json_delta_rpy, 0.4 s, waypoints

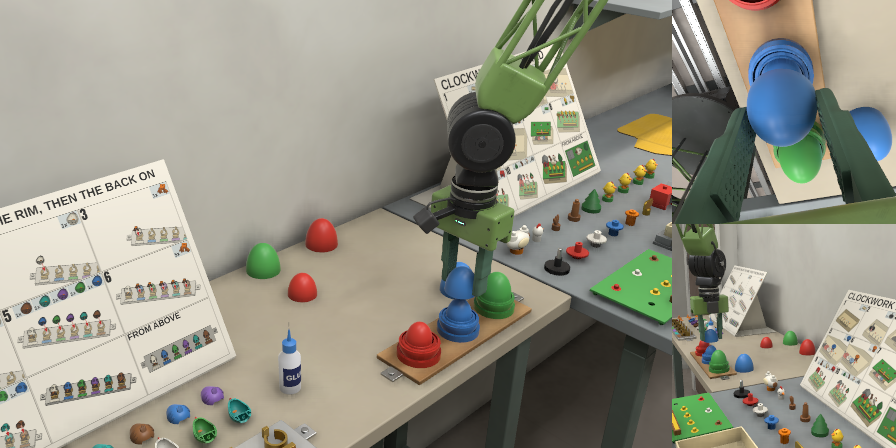R 664 70 86, 0 0 -100, 84 -54 0, 46. Base. Camera 636 1064 699, 19 -86 -47, -97 -22 1

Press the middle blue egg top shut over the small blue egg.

{"arm": {"position": {"x": -0.3, "y": 0.1, "z": -5.5}, "grip": 0.35}, "base": {"forward": 0.1, "left": 0.1, "turn_left": 0.0}}
